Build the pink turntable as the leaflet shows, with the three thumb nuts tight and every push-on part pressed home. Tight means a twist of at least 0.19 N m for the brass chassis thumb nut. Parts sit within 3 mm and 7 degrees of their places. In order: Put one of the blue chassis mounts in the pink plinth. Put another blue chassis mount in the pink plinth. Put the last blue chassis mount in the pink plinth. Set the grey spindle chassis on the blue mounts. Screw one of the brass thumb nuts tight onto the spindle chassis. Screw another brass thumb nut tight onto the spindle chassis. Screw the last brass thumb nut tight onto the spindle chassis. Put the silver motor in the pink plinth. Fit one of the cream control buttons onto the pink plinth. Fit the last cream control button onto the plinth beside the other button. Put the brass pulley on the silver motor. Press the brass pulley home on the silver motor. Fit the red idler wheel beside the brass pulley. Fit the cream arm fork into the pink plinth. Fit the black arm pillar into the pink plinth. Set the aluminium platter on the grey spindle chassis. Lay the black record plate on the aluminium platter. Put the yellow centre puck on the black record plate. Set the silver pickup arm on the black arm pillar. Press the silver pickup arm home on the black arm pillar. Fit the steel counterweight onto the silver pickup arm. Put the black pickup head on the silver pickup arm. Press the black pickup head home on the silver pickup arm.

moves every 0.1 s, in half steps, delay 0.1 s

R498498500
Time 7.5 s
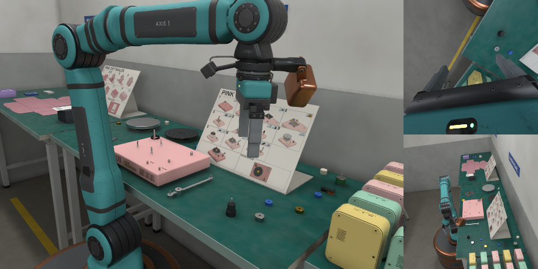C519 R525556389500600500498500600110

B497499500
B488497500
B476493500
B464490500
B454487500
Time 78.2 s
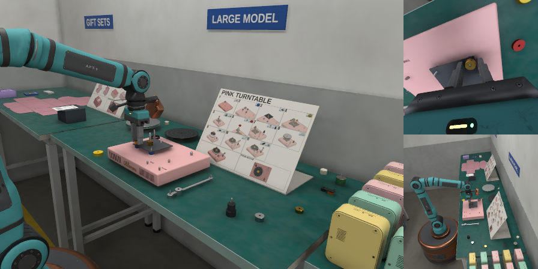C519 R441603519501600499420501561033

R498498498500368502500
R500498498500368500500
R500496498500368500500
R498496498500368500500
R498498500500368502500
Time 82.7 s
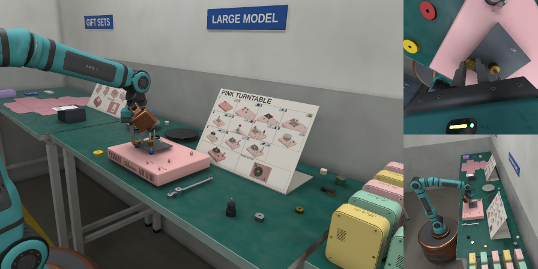C519 R441603519500600500600500492022

R498496500500564500500
hold
hold
hold
R498496500500500500511
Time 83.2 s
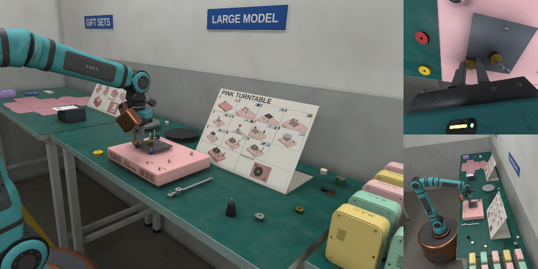C519 R441603519500600500593500464022

hold
hold
hold
R498498498500492500500
R498498498500456500500
R498498498500414500500
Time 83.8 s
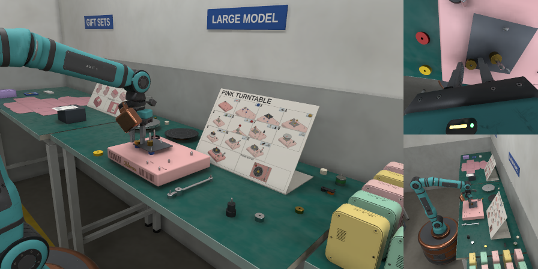C519 R441603519500600500594500467033

R498498498500386500500
R498498498500378500500
R498498498500376500500
R500498498500376500500
R500498498502376500500
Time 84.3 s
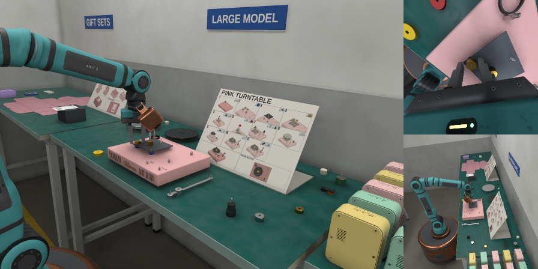C519 R441603519500600499585501552033

R500498498502376500500
R498496498500376500500
R498496498500376500500
R498498498500376500500
R500498498500376500500
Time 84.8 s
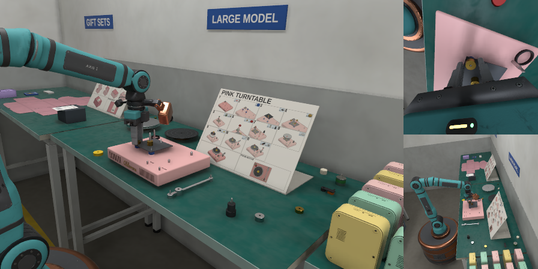C519 R441603519500600499505501600033

R500498498500376500500
R500498500500376502500
R498498498502376502500
R498498498502376502500
R498496498502376500500
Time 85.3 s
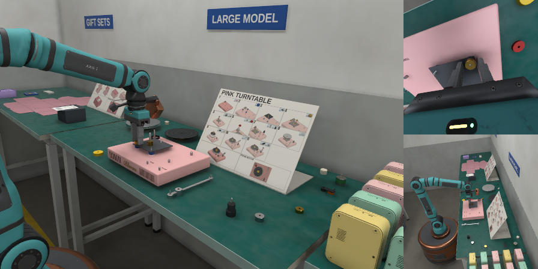C519 R441603519500600500420501560033

R500498498500376500500
R500498498500376500500
R498498498500376500500
R498498498500376500500
R498498498500376500500
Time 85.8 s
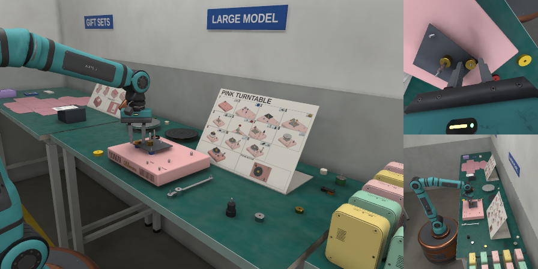C519 R441603519501600500405501467033

R498498500500376500500
R498498500500382500500
R498498498498418500500
hold
hold
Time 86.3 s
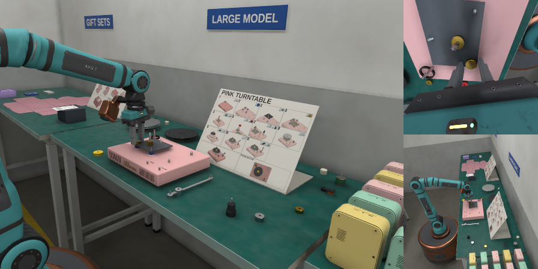C519 R441603519500600501461501408033

R498498500500500500467
hold
hold
hold
R500496500500508500500
